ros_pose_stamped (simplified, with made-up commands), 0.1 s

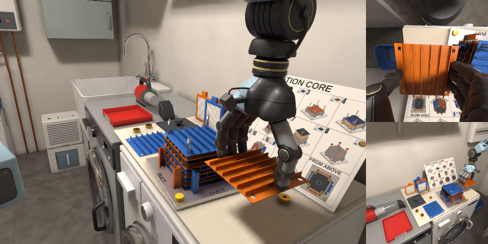R 519 -353 155, 0 1 -100, 36 93 1, 114, tips 0 -70 176, 30 67 178, 0 68 178, -30 68 178. Base. Camera 92 -519 402, 71 60 -36, 65 -76 3
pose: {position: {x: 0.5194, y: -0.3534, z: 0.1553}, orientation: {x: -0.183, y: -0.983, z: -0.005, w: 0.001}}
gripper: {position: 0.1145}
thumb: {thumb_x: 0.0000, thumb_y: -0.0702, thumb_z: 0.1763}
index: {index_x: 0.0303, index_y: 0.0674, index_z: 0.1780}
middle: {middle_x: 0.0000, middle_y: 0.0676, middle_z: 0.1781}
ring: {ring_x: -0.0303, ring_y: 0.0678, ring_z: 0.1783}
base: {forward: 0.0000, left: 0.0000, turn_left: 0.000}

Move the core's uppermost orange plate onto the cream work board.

pose: {position: {x: 0.5130, y: -0.3739, z: 0.1157}, orientation: {x: -0.177, y: -0.984, z: -0.001, w: -0.003}}
gripper: {position: 0.0997}
thumb: {thumb_x: 0.0000, thumb_y: -0.0538, thumb_z: 0.1773}
index: {index_x: 0.0303, index_y: 0.0597, index_z: 0.1786}
middle: {middle_x: 0.0000, middle_y: 0.0599, middle_z: 0.1787}
ring: {ring_x: -0.0303, ring_y: 0.0609, ring_z: 0.1791}
base: {forward: 0.0001, left: -0.0001, turn_left: 0.000}
